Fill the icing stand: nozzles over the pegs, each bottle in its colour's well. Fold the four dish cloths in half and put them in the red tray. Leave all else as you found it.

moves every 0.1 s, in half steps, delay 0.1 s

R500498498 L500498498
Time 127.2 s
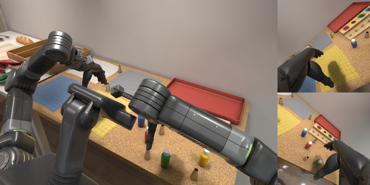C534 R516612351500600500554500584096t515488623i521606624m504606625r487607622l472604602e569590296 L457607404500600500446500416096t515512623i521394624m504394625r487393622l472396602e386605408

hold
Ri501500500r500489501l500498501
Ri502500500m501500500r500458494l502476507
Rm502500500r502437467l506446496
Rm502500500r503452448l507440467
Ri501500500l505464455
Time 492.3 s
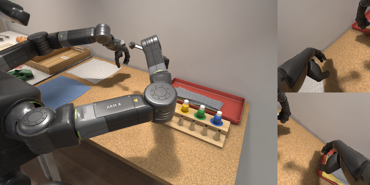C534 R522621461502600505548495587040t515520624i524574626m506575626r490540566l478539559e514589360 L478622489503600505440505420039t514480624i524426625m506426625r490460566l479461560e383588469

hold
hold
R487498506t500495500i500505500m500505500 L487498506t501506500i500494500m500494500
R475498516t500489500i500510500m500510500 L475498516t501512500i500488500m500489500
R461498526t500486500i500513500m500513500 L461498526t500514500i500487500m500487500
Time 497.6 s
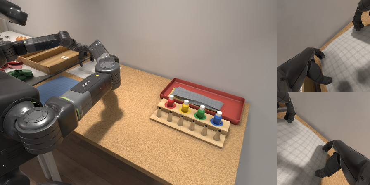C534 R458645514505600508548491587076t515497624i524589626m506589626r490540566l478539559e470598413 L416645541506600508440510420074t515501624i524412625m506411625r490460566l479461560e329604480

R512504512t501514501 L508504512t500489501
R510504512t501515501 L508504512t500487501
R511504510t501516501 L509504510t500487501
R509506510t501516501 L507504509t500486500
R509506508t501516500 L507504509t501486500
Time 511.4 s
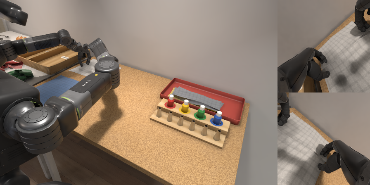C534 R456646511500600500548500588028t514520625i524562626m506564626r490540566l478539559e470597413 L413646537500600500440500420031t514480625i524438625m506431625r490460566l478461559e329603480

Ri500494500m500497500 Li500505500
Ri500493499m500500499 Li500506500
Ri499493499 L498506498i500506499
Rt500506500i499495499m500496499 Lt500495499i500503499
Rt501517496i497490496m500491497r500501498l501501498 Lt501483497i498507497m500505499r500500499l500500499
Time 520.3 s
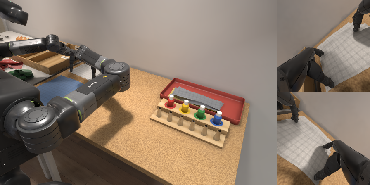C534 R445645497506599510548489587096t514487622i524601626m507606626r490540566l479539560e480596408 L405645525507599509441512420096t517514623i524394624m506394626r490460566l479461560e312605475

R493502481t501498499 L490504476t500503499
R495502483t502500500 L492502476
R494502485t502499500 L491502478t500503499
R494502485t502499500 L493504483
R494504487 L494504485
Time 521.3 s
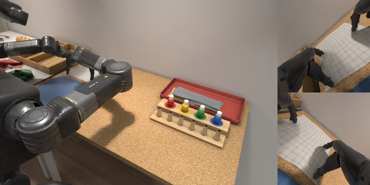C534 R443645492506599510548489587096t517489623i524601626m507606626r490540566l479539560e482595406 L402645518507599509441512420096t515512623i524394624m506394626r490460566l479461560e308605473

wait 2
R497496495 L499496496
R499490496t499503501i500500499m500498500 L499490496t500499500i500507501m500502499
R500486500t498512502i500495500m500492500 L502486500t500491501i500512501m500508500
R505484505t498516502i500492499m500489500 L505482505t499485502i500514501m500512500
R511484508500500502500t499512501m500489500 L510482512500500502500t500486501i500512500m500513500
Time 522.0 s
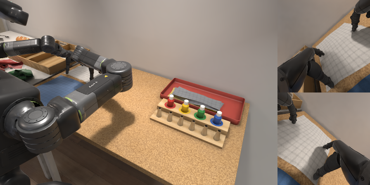C534 R443644492506599510548488587094t516491624i523597627m506603626r490540566l479539560e482595406 L402644518507599509441512420096t515511623i524402625m506398625r490460566l479461560e307604473

R514486512498500502500i500497498m500488500 L513486516497500504500t500491501i500505500m500512500
R518492515496500501500t500502498i500499499m500495500 L517492519495500503500i500504500m500505500e530490513
R517496517495500503500t500503498i500495500m500495500 L516496523t500497498m500504500
R519498517495500503500t500502499m500497500 L518498523498500502500t500501500i500503500
R519500517t499500500i500499500m500499500e491498505 L517500521497500504500t500493501i500506500m500507500r500500498l500500498
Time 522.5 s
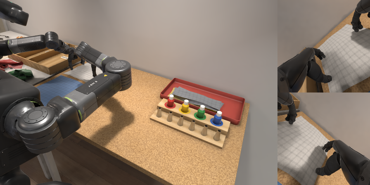C534 R446641496504600507548492587069t515505624i523589625m506588626r490540566l479539560e481594407 L405641523505600507441509420067t515496625i524414625m506413625r490460566l479461560e313602476

R517502517498500502500t500506500i500497500m500496499l500500499 L517500519497500504500t500497500i500500499m500501500r499500500l500500501
R516502515498500502500t500503500i500498500m500499500l501500500 L515502519497500504500t500493500i500502500m500502500r500500499l500500499
R512506512496500501500t500506500i500497500m500497500l501500500 L512504516498500502500t500503499i500497500m500498500r500500501l500500501
R511506510498500502500t500499500i501500500m500501500 L510506512498500502500t500501500i500499501m500499500
R507506505 L507506507i500498500m500498500
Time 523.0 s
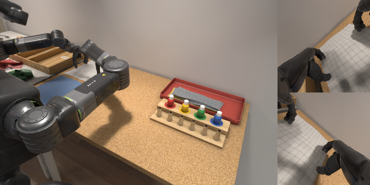C534 R450643500503600504548495588060t515510624i523585625m506584625r490540566l479539559e479594408 L409642528503600504440505420058t515490625i524417625m506416625r490460565l478461559e320602478

R506508501500500500500 L504508503
R504508499 L502508500
R502506498i499500500 L500508498
R500506498 L500506498
R500506498 L500504498
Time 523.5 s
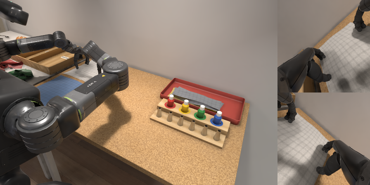C534 R451645502502600503548496588062t515509624i524585625m506585625r490540566l479539559e478596409 L410645530502600503440504420062t515492625i524415625m506415625r490460566l478461560e321603478

R501506496 L500504498
R501506496 L500506498t499500499
R500508498 L500508498
hold
R502508500 L502506500
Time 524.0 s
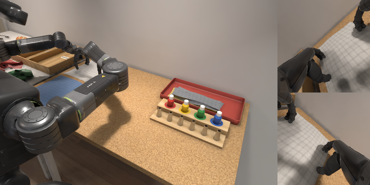C534 R451645502502600503548496588061t515509624i523585625m506585625r490540566l479539559e478596409 L410646530502600503440504420062t515492624i524415625m506415625r490460566l478461560e322604478

R504508503500500500500 L501506504
R506508503 L503506505
R505508505 L505506507t500498501
R507508507 L505506507
R509508510t500504501 L505506509t500494501
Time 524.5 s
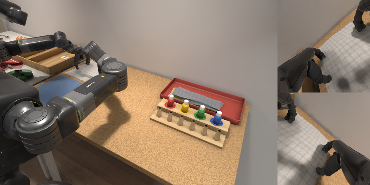C534 R452646503501600502548497588065t515505624i523585625m506585625r490540566l479539559e477597409 L411646531502600502440503420066t515496624i524415625m506415625r490460566l478461560e323604479

R509506510t500507501 L507506509t500495501i500501500m500501500
R509506510t500509501 L507506509t500488501i500504500m500504500r500500499l501500499
R509506508t500512501 L505506509t501480500i500507500m500507499r500500497l501500497
R509506508t501515501 L505504507t501471499i499509500m500509499
Rt501517500 Lm500506499r500500497l501500497
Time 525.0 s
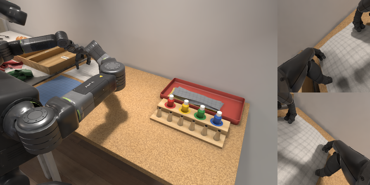C534 R453646505501600502548498588071t515499624i523585625m506585625r490540566l479539559e475597410 L412646532502600502440503420065t515499624i524419625m506419625r490460565l479461558e325604479

Rt501510501i500497500m500497500 L503506505t500498500i500493500m500493501r500500502l500500502
Rt501516501i500493500m500493500r500500497l500500498 Lr500500502l500500502
Rt502524499i500489499m500489498l500500497 Lt500507500r500500502
Ri500491499r500500497 Lt500506500r500500501l500500501
Rt500507500i500507500m500507501r500500502l500500502 Lt500506500
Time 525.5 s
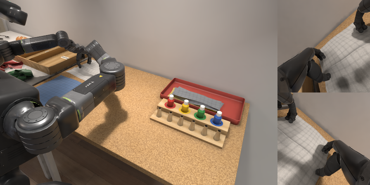C534 R453646505501600502548498588061t515502624i523578625m506578625r490540564l479539557e475597411 L413645534502600503440503420058t515489624i523416625m506415625r490460565l479461559e326604479

R500498498500500500500r500500502l500500502 L500498498500500500500
Rt501501500r500500502 Lt500506500
Rr500500501l500500501 Lt500506500
R501498496t501502500m500502500
hold
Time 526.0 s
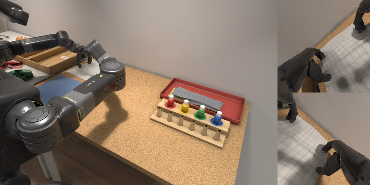C534 R453646506501600501548499588062t514507624i523585625m506584625r490540565l479539559e475597411 L413645534502600502440503420061t515491624i523415625m506415625r490460566l479461559e326604479

R500496498t501502500
R499490496502500500500
R495482491504500499500 Lt500501499
R492478487507500497500t500499500 Lt500500499
R487478480507500497500
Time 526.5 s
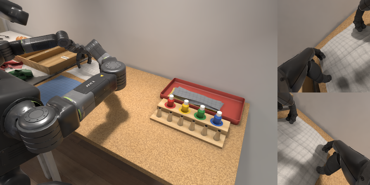C534 R453644505501600503548497588061t515509624i523585625m506586625r490540566l479539559e476596410 L413645534502600502440503420064t515494624i523415625m506415625r490460566l479461559e325604479

R481480470507500497500 Lt500498500
R472486461507500497500 Lt500498501
R467496454507500497500 Lt500498501
R465506454505500497500e512498492
R470514459e507500495 Lt500498500
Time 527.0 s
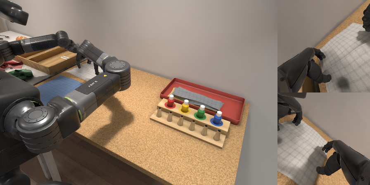C534 R447640498504599509548490587061t515509624i523585625m506586625r490540566l479539559e481594407 L413645534502600503440503420063t515493624i523415625m506415625r490460566l479461559e325604479

R477516468e505504497
R486520477
R494516487
R499512494
R501508496 Lt500498500
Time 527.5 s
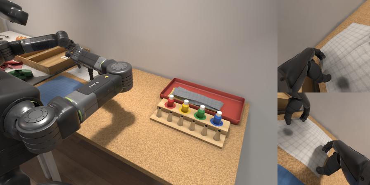C534 R442645491505599510548489587061t515509624i523585625m506586625r490540566l479539559e482595406 L413645534502600502440503420062t515492624i523415625m506415625r490460566l479461559e326604479

R501510496 Lt500499500
R499510494
R495510491
R494510487t500497500
R492508485t500495501
